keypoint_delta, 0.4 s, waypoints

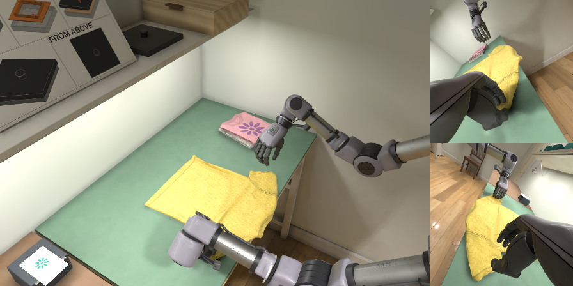R 215 841 987, -5 100 -4, -76 -7 -64, 33, tips 15 23 124, 23 71 125, 5 71 125, -13 72 121, -33 72 109. L -10 923 622, 3 100 8, -36 8 -93, 13, tips 16 -37 121, 22 -64 124, 5 -67 124, -12 -65 122, -32 -66 109. Base. Camera 938, 0 61 79, 100 -1 0

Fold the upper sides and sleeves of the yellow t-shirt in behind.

R500500499496500497503501504t500500500i500500500m500501500r499501500l500500500 L499500502502501499505498508t499504503i500502502m500504502r500504500l501504500 B500500500
